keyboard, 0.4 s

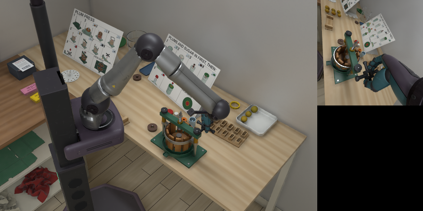R 216 1149 1099, 0 100 0, -4 0 100, 33, tips 15 22 124, 23 69 125, 6 70 125, -10 43 56, -22 42 51. Base. Camera 1391, 1 68 73, 100 -1 0

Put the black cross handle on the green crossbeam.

> a67 r27 w58 e1 x15
